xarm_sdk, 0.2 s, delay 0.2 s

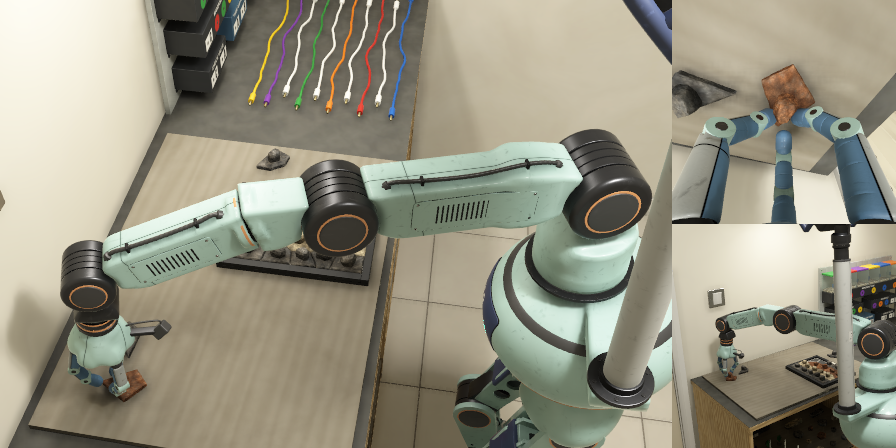R 683 255 40, 8 3 -100, 16 99 4, 18, tips 0 -17 147, 14 9 146, -15 8 146. Base. Camera 222 876 1145, 11 -67 -73, -99 -17 1
arm.set_servo_cartesian([683.4, 255.5, 39.7, 177.5, 4.4, 170.3])
arm.set_gripper_position(105)
arm.move_thumb(0.0, -16.8, 146.9)
arm.move_index(14.5, 8.5, 146.5)
arm.move_middle(-14.6, 8.1, 146.5)
base.move(0.0, 0.0, 0.0)

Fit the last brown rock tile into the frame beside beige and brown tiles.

arm.set_servo_cartesian([681.1, 255.0, 59.4, 177.7, 3.8, 168.8])
arm.set_gripper_position(267)
arm.move_thumb(0.0, -29.8, 146.9)
arm.move_index(26.5, 15.5, 146.5)
arm.move_middle(-26.6, 15.1, 146.5)
base.move(-0.1, 0.1, 0.0)
